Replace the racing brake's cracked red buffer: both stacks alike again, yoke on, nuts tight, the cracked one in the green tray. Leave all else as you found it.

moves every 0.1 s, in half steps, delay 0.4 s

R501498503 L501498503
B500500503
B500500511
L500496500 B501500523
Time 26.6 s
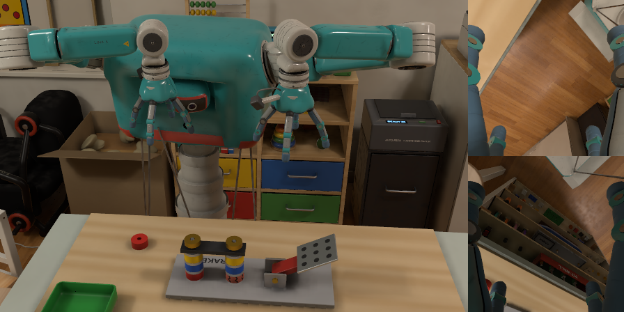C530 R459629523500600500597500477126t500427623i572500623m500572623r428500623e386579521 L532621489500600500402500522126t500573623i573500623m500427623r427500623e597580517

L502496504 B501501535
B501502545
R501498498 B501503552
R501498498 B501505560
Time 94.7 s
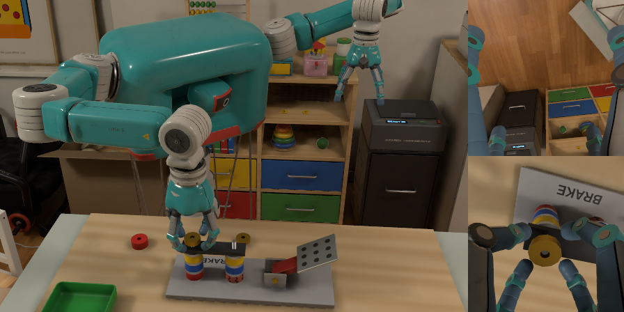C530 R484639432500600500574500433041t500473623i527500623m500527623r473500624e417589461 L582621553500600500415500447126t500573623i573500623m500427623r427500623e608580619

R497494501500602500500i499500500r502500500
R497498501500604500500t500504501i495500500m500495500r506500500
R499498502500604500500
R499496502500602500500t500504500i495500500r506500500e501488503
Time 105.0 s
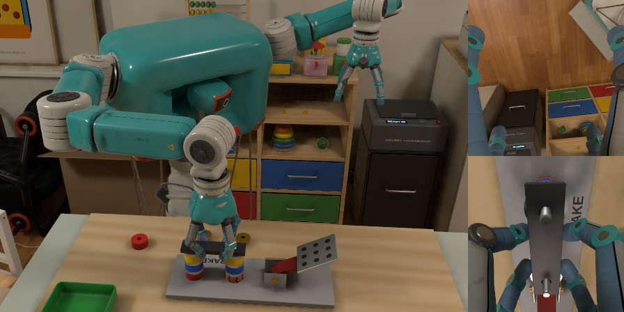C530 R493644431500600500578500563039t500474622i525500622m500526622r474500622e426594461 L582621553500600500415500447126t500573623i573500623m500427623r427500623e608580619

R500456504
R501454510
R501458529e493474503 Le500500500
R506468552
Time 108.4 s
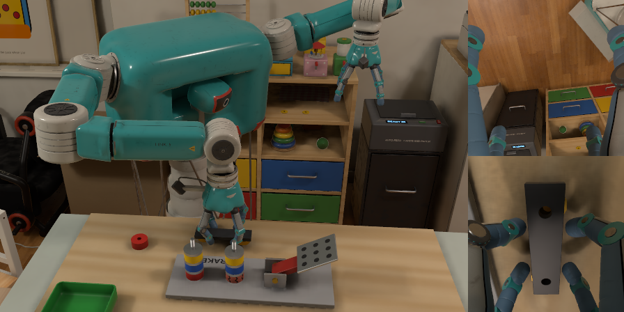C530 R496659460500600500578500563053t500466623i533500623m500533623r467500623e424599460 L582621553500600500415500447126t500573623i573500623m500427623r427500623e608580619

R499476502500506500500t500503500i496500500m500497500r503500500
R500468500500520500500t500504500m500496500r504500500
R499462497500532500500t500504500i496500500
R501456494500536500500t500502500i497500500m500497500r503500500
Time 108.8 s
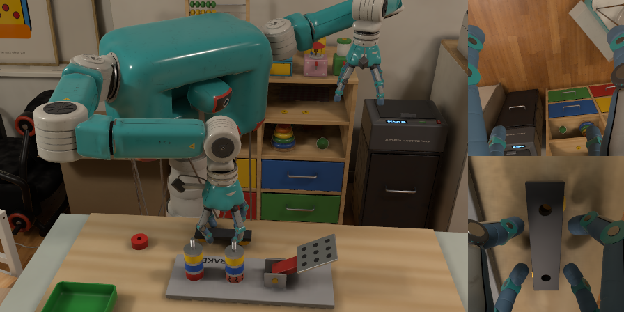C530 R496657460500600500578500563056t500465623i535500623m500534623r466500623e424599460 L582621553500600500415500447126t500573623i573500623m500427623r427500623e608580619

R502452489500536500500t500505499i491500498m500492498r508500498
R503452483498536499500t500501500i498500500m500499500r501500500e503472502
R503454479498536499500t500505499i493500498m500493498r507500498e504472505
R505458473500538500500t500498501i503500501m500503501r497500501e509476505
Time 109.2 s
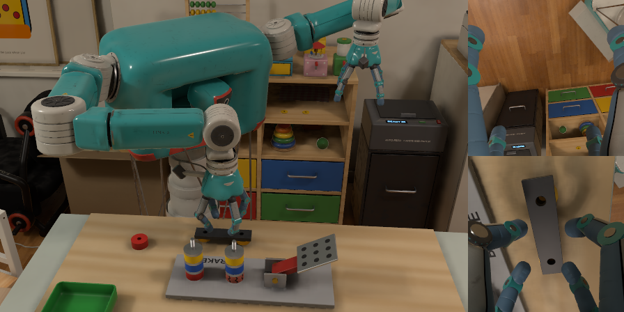C530 R496650460500600500587500549048t500469623i531500623m500531622r469500623e424596460 L582621553500600500415500447126t500573623i573500623m500427623r427500623e608580619

R507462469500538500500t500498501
R507468465500536500500m500504502
R507472462500536500500r498500501
R507474457500536500500
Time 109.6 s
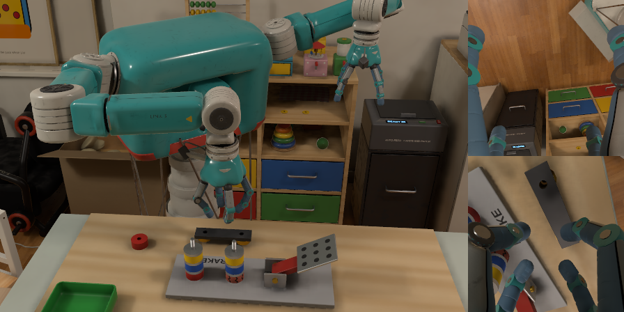C530 R497640455500600500598500522040t500473622i525500622m500526621r474500622e424590461 L582621553500600500415500447126t500573623i573500623m500427623r427500623e608580619

R510478457500536500500
R510482457500538500500
R507484457498536499500
R507486462497536501500
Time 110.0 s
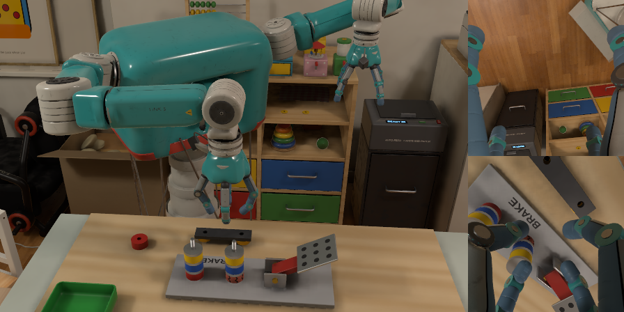C530 R499634447500600500600500494046t500470623i529500623m500530623r471500623e427587462 L582621553500600500415500447126t500573623i573500623m500427623r427500623e608579619

R506492466499536502500
R505498473500536500500
R503504479498538499500
R501510487498538499500
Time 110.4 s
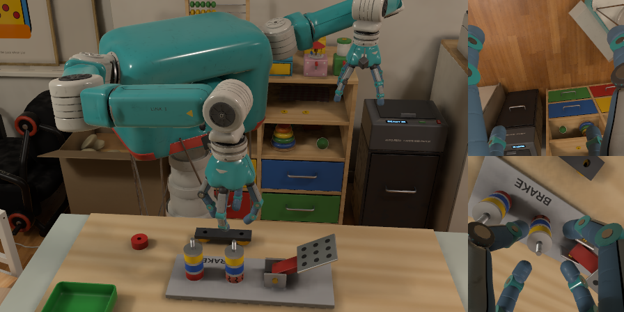C530 R501631437500600500594500466046t500470623i529500623m500530623r470500623e433586463 L582621553500600500415500447126t500573623i573500623m500427623r427500623e608579619

R500514496500536500500
R500514500500536500500
R500510500500534500500e500502500
R499504502500520500500e500498500
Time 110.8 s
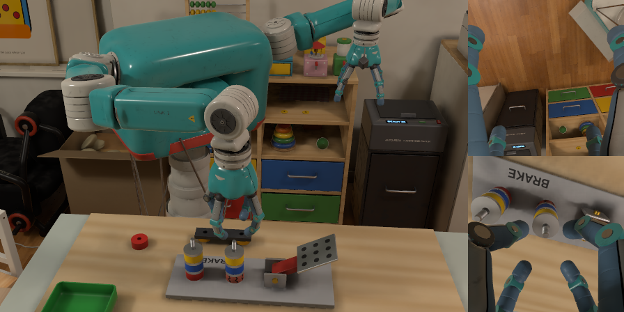C530 R502631431500600500580500441046t500470623i529500623m500530623r470500623e438587464 L582621553500600500415500447126t500573623i573500623m500427623r427500623e608579619

hold
hold
hold
R497510501
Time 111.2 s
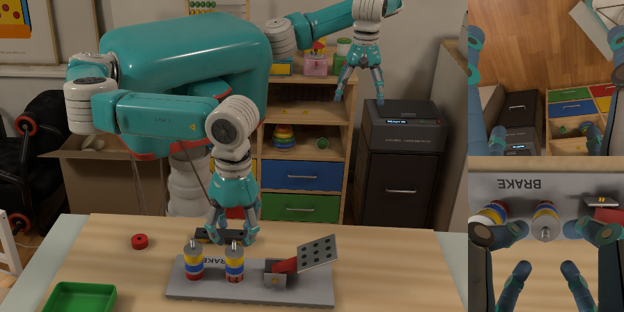C530 R502635431500600500563500422046t500470623i529500623m500530623r470500623e438588464 L582621553500600500415500447126t500573623i573500623m500427623r427500623e608579619

R497526501
R497542501
R499552502
R499560502
R499558502
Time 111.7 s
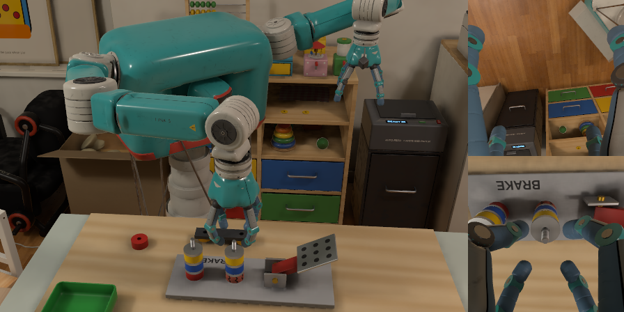C530 R502636431500600500562500422046t500470623i529500623m500530623r470500623e438588464 L582621553500600500415500447126t500573623i573500623m500427623r427500623e608579619

R499548502e499518497
R499534502
R499514502
R499502502
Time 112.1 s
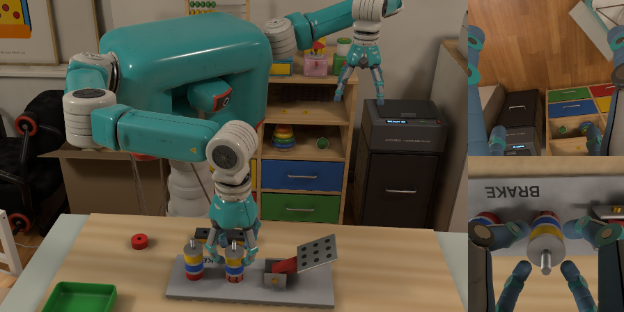C530 R502647431500600500562500422046t500470623i529500623m500530623r470500623e437595463 L582621553500600500415500447126t500573623i573500623m500427623r427500623e608579619

hold
hold
Rt500504500i496500500m500495500r504500500
Rt500509500i492500500m500491500r509500500
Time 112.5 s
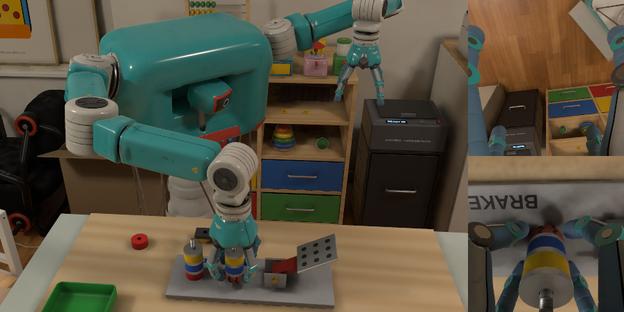C530 R502656431500600500562500422046t500470623i529500623m500530623r470500623e437598462 L582621553500600500415500447126t500573623i573500623m500427623r427500623e608580619

Rt500505499i494500499m500493498r507500498
Rt500503500i498500500m500497500r503500500
Rt500503500i498500500r505500500
Rt500503499i495500499m500495499r504500499
Rt500508496i488500495m500487495r512500495
Rt500512494i481500491m500480490r518500491
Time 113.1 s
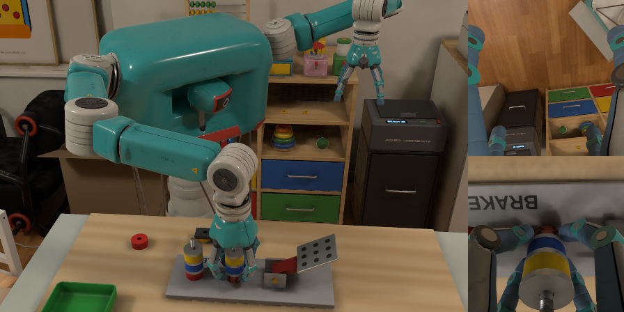C530 R502656431500600500562500422034t500477623i524500623m500524623r476500623e437598462 L582621553500600500415500447126t500573623i573500623m500427623r427500623e608580619

Rt500512494i481500491
R499494502
R499492502t500507497i489500495m500489495r510500495
R499486502
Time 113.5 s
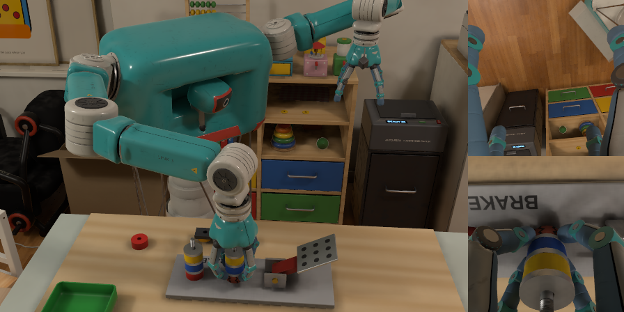C530 R502656431500600500562500422031t500478623i523500623m500522623r479500623e437598462 L582621553500600500415500447126t500573623i573500623m500427623r427500623e608580619

R499482502
R499478502
R501478503
Rt500508497i488500495m500488495r512500495
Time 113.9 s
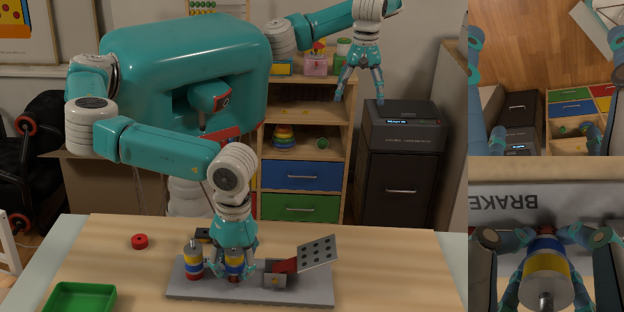C530 R502655431500600500562500422029t500479622i522500622m500521622r479500622e436598462 L582621553500600500415500447126t500573623i573500623m500427623r427500623e608580619

R500494500t500509496i486500494m500486494r514500494
Rt500511496i484500493m500484493r516500493
R499496502t500511495i483500492m500483492
R499494502
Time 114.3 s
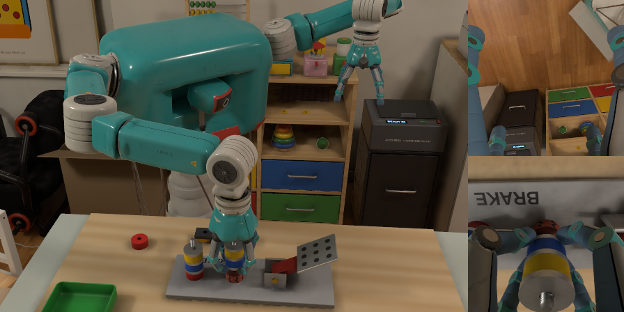C530 R502652431500600500562500422029t500479622i522500622m500521622r479500622e436596462 L582621553500600500415500447126t500573623i573500623m500427623r427500623e608580619

R499484502
R499472502
R499460502
R499454502
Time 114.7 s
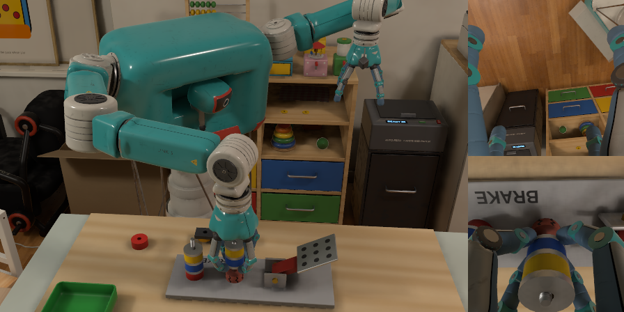C530 R502651431500600500562500422029t500479622i522500622m500521622r480500622e437596463 L582621553500600500415500447126t500573623i573500623m500427623r427500623e608580619

R499450502
R499450502
R496452502
R491454506
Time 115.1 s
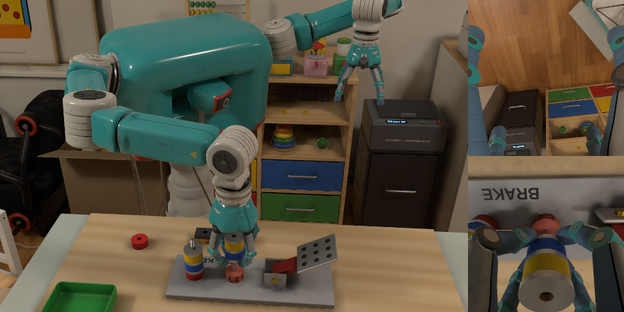C530 R502647431500600500562500422029t500479622i521500622m500521622r480500622e437594463 L582621553500600500415500447126t500573623i573500623m500427623r427500623e608580619

R475458515
R456466527
R438476537e422476490
R428486543500502500500
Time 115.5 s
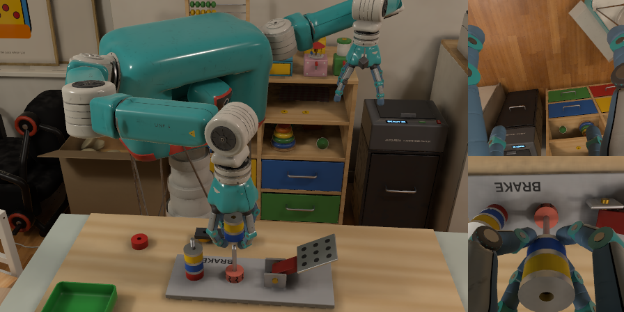C530 R502636431500600500562500422029t500479622i521500622m500521622r480500622e437589464 L582621553500600500415500447126t500573623i573500623m500427623r427500623e608580619

R421492546
R420496547
R420496547
R420498547
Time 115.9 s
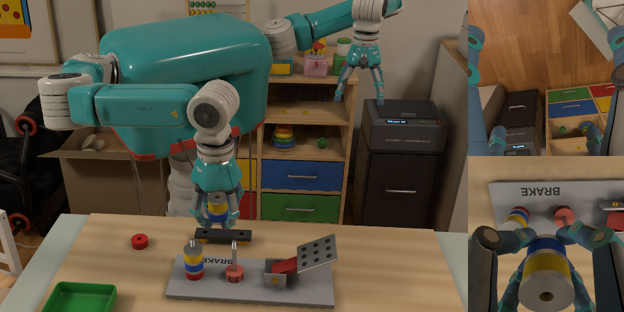C530 R493630436500600500562500422029t500479622i521500622m500521622r480500622e426584462 L582621553500600500415500447126t500573623i573500623m500427623r427500623e608580619

R420504547
R424512545
R436526541
R448542532
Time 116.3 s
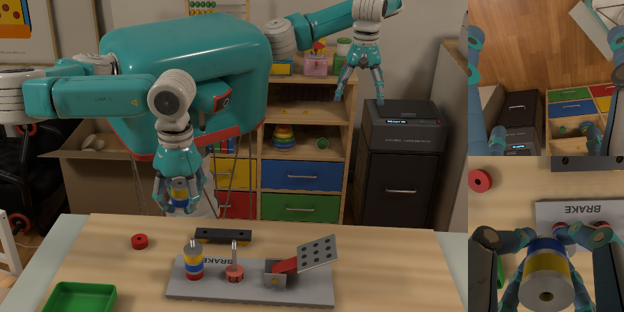C530 R476629446500600500561500421029t500479622i521500622m500521622r480500622e405582463 L582621553500600500415500447126t500573623i573500623m500427623r427500623e608580619

R464554520e467508513
R478556513t500509496i486499494m500486494r513499494
R491546506t500507497i489499496m500489496r510499496
R496532502
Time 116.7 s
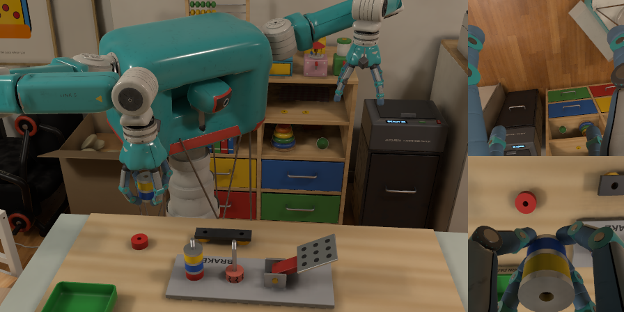C530 R459633456500600500562500421029t500479622i521500622m500521622r480500622e387583468 L582621553500600500415500447126t500573623i573500623m500427623r427500623e608580619

R499516502i488499495r510499496
Ri488499495
Ri488499495m500488495
hold
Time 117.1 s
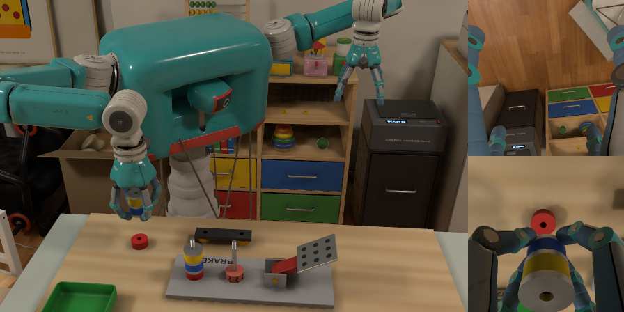C530 R454645459500600500561500421029t500479622i522500622m500521622r479500622e382585469 L582621553500600500415500447126t500573623i573500623m500427623r427500623e608580619

R500498500
R498508499
R497520498
R495530497
R495536497t500508497i487499495m500487495r511499496
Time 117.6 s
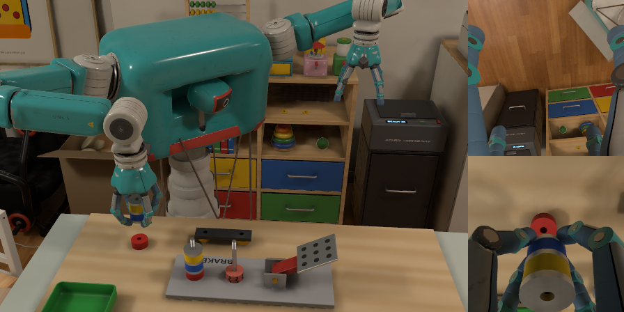C530 R454647459500600500562500421029t500479622i522500622m500522622r479500622e382586469 L582621553500600500415500447126t500573623i573500623m500427623r427500623e608580619

R495534497t500509496i485499493m500485493r513499494
R497528498t500511495i483499492m500484492r515499493
R499514502i483499492m500483492r517499492
Ri483499492r516499492
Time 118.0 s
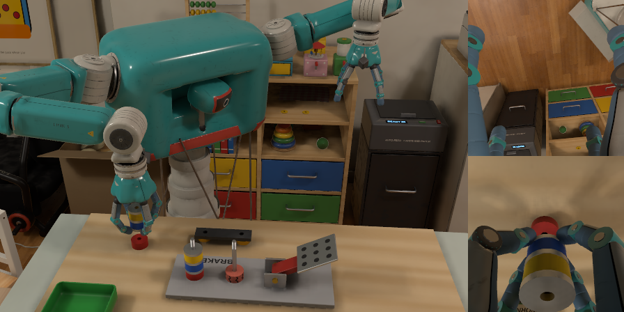C530 R453653458500600500561500421029t500479622i522500622m500521622r479500622e382588469 L582621553500600500415500447126t500573623i573500623m500427623r427500623e608580619

Ri483499492r516499493
hold
hold
R500502500
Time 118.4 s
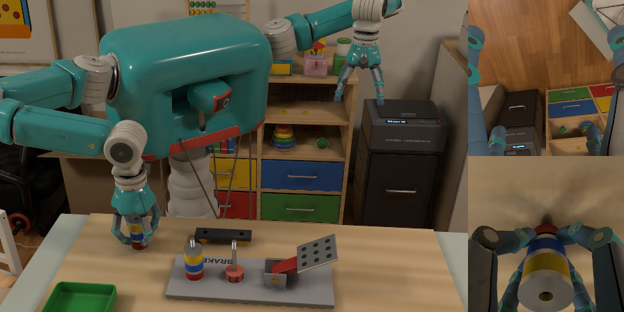C530 R453658458500600500562500421029t500479622i521500622m500521622r479500622e382591468 L582621553500600500415500447126t500573623i573500623m500427623r427500623e608580619

R498506499t500509497i487499495m500487495r512499495
Rt500503499i495500499m500496499r504500499
Rt500499500i501500500m500501500r499500500
Rt500498500i502500500m500502500r498500500
Rt500497500i503500500m500503500r497500500
Rt500496500i504500500m500504500r496500500
